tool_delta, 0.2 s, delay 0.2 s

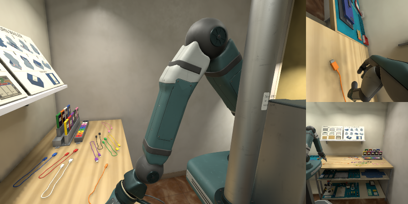R -139 445 327, -33 89 31, -69 0 -73, 16, tips 17 25 106, 17 69 107, 6 43 74. Base. Camera 501, 1 20 98, 100 -3 0

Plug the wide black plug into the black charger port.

R408480528507495514501t500500500i500500500 B500500500
